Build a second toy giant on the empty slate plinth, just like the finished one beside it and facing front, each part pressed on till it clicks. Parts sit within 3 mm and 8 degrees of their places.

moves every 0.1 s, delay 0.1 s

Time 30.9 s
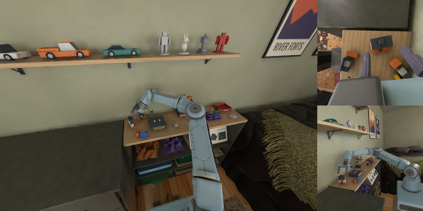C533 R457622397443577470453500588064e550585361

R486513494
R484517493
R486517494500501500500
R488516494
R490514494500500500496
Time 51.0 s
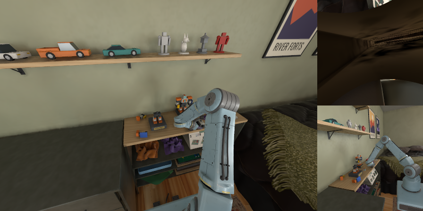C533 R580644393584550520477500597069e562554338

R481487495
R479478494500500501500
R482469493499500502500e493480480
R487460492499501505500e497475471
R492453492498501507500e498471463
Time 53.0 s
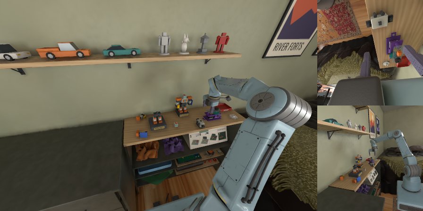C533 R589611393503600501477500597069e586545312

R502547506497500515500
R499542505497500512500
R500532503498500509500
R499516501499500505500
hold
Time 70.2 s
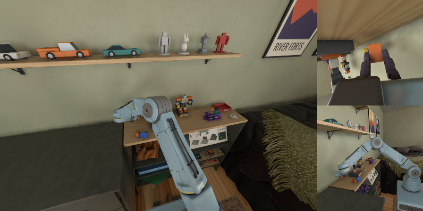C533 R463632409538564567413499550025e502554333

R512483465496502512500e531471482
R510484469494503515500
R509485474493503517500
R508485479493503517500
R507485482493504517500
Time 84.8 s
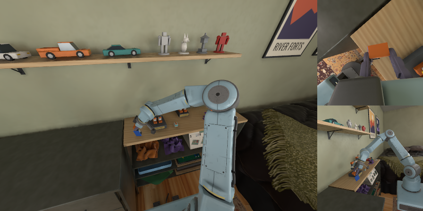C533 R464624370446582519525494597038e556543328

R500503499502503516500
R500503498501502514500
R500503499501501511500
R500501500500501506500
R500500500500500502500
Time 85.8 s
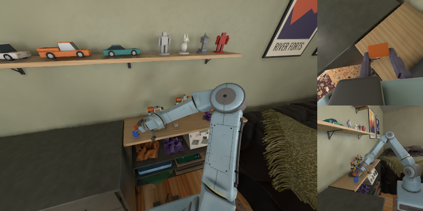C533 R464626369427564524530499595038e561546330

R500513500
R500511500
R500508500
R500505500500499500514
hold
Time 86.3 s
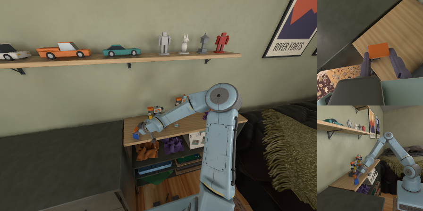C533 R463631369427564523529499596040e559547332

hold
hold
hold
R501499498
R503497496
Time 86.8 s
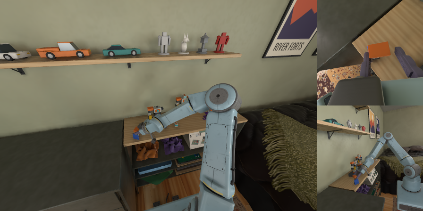C533 R463631369427564523529499596052e559547332

R509491495
R515486494500501500500
R516485495498504498500
R512487496495508497500
R505490498493511496500
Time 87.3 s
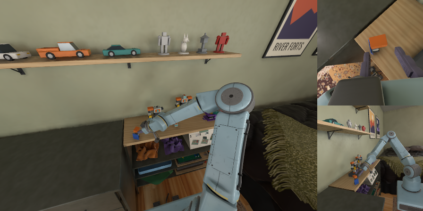C533 R470625366430567525535501594052e565542324

R501492500493513495500
R498494500493515495500
R497494500493515495497
R496494500493515496500
R496494501494516496496
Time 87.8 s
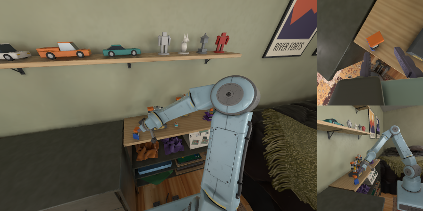C533 R469622366445577532560510580049e550532312

R495494500494516496500
R494494500495516496496
R494494501495517496500
R494495500496516496497
R494495501496516496500
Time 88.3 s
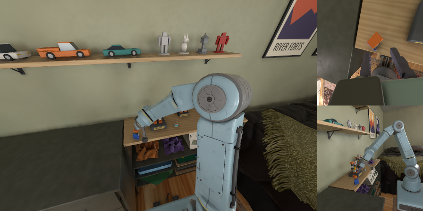C533 R466619366464585539584511554040e533527301

R493495501497517497500
R493496501498517497500
R493497501498517497500
R493498502498517497500
R493498502499517497500
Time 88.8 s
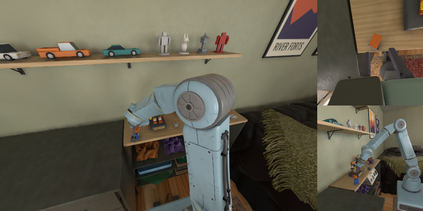C533 R463617367481588544596507527040e523527298

R494498502499518497500
R494499502500518498500
R494500502500517498500
R494500502501517498500
R496501503501517497500
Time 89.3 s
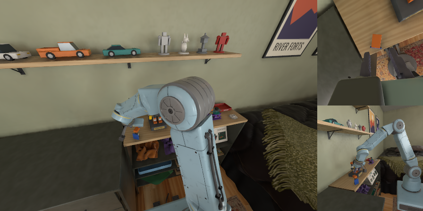C533 R459617368501588547600503493040e514530299

R497502503502516498500
R497502503502513498500
R498501502501510498500
R499501501501506499500
hold
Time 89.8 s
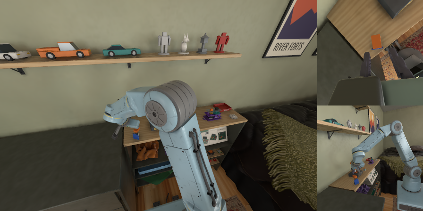C533 R458617370515586548596500471040e507532301

hold
R502509504
R504519509
R505523512499499500500
R504521511e497508515
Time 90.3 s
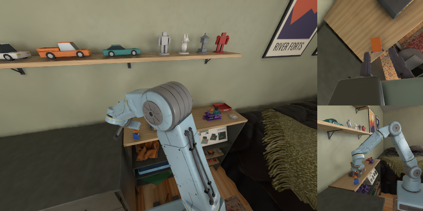C533 R460624373515587548596500471040e505534304

R504519511
R503516509500500500495
R504510505
R504505501
hold
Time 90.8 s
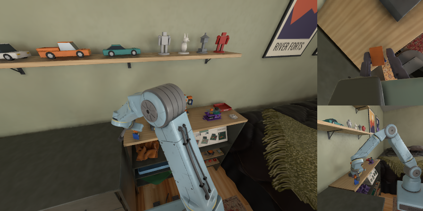C533 R462631376514587548596500472035e504537309

R501500500
R500499500500500500481
hold
hold
hold
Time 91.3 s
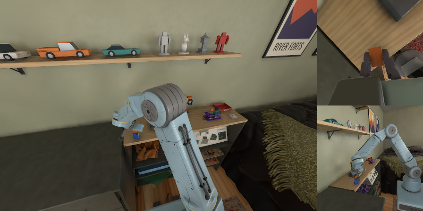C533 R462631376514587548596500472025e504537309

hold
hold
hold
R500496500
R500492500
R501485500
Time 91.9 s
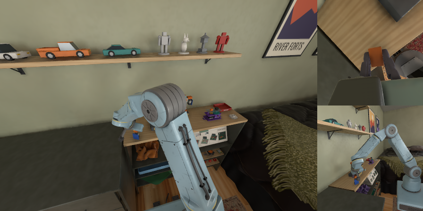C533 R462629376514587548596500472025e505536308

R501481500
R500487500
hold
R500500500
hold
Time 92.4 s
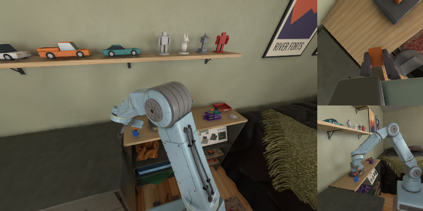C533 R462624376514587548596500472025e507535307

hold
hold
R501500501499496500500
R501499502497492499500
R503498502495487498500
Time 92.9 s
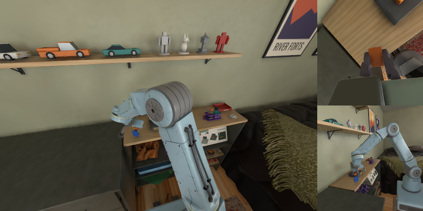C533 R462624377512588547597498477025e508535307

R505498502493483498500
R510496503493480498500
R513494503493479498500
R517492503493478498500
R521491504494478498500
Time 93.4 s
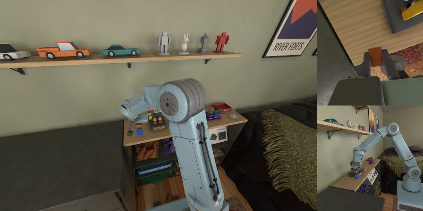C533 R468621378500593537599494515025e519532309

R525490505494478499500
R527490504495477500500
R529489505496477500500
R530488505496477500500
R531488506496477501500e532499502
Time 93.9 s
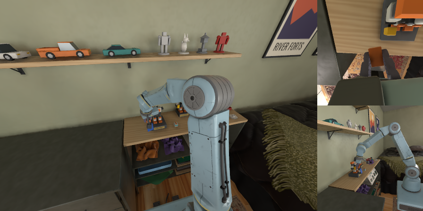C533 R483615381486596525583497555025e534530309

R531488507497477502500
R532487508498476502500
R531488508498476503500
R530489509499477503500
R529490510499477504500
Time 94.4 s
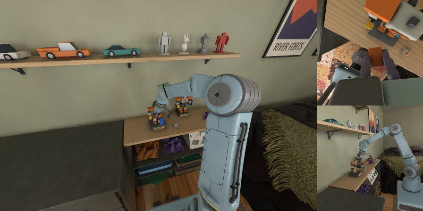C533 R500608385473595512552504585025e550532311

R526489510500477504500
R525490512500477505500
R521491513501477505500
R518493514501478506500e527518520
R514494514502479507500
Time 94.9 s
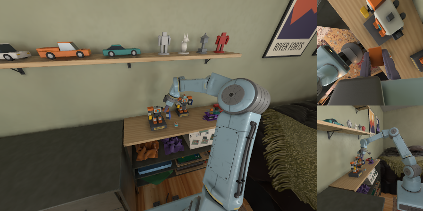C533 R513602393460591497506506600025e564539319

R511495516502478507500
R505497517503479507500
R499499518503482507500
R494501521502488505500
R490503522501494503500
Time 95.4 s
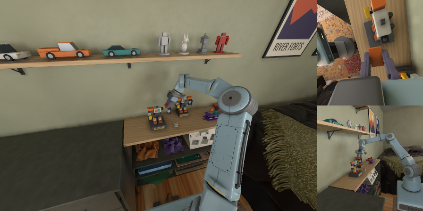C533 R514601403451586487475500597025e570551332

R492503514500497501500
hold
hold
hold
hold
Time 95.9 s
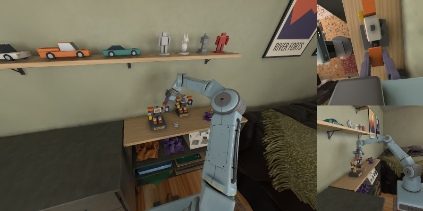C533 R512602405451586487474500596025e569554336

hold
R495501500
R490503500501500500500
R491504500
R496503500
hold
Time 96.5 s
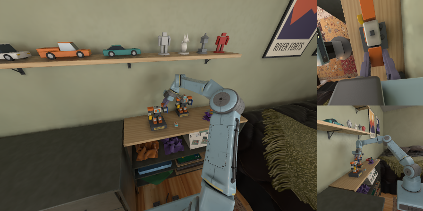C533 R509603405451586487473499596025e567554337

hold
R500500500
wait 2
R499500500
R499502500499500500500
R499505500
R500508500
R500509500
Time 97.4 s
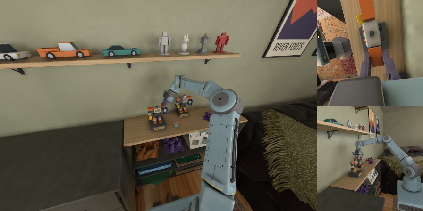C533 R509605405451586486474500596025e567555338

R500509500
hold
hold
R500506500
R500508500
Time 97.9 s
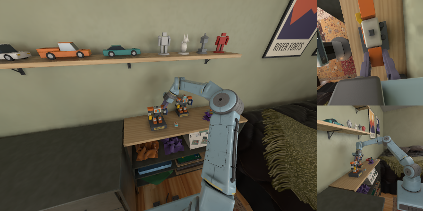C533 R509607405450586487474500596025e568556338

R499510501
R499511501
R499511501
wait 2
R499513501
R499514501
R499516501
R499517501
hold
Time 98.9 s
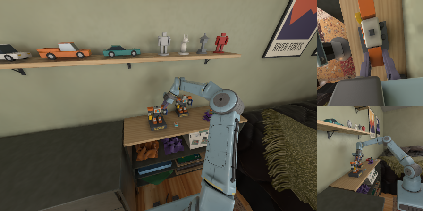C533 R509607406450586488474498596025e568556339

hold
hold
R499512500499500499500
R500508499
R500506499
R500505499500500499514
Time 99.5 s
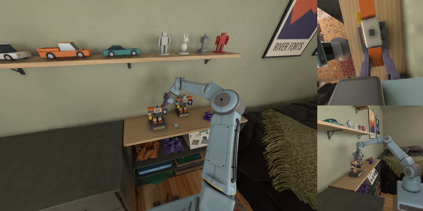C533 R509607405450586488474498597025e569555338

hold
hold
hold
R500499500
R501496499
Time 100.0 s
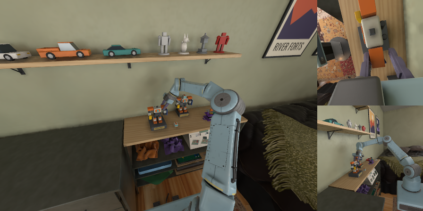C533 R509608405450586488474499597039e569555337

R503492498
R508485500
R513481502500499500500
R520485501503497500500
R526493499507494499500
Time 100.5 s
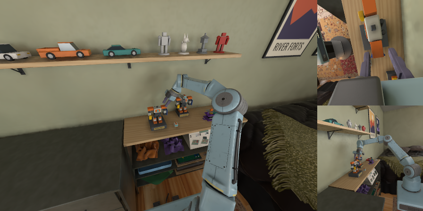C533 R515601405451586489472497596039e570553335

R524501498510491498500
R518506498512489497500
R515509499513488497500
R514510500513488497500
R513512500513488496500e513501492
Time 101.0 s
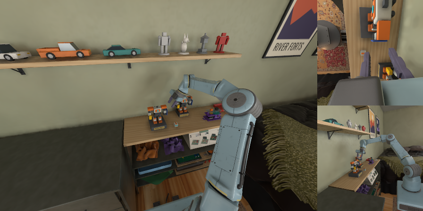C533 R525604404456590499453477585039e577551328

R512512500512488496500
R511513500512487496500
R510513500512487495500
R510513500512488495500
R509514500512488494500
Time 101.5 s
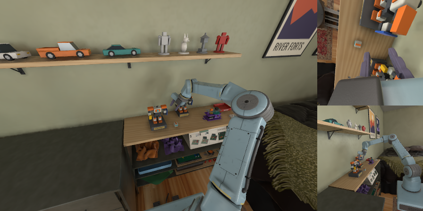C533 R531611404463592511432465564039e583551324

R508514500512488494500
R507514500511487494500
R507514499511487493500
R506514499511488493500
R506513498510488492500
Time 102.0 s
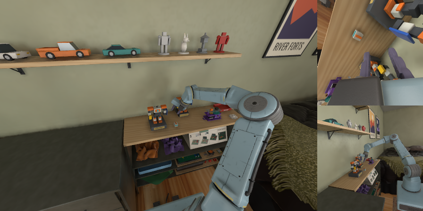C533 R536619404471592525414463535039e586551321

R506513498510488492500
R505512497510488492500
R505512496510488491500
R504511496509488491500
R503510494509487490500
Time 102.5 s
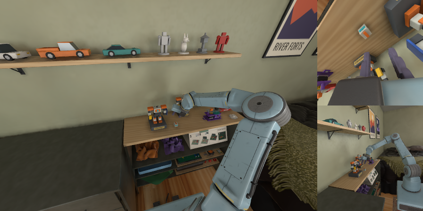C533 R538625402478591535404473510039e586548318

R504509493509488490500
R503508492509488490500
R504507491508488490500
R503506491507489490500
R502505492506491491500
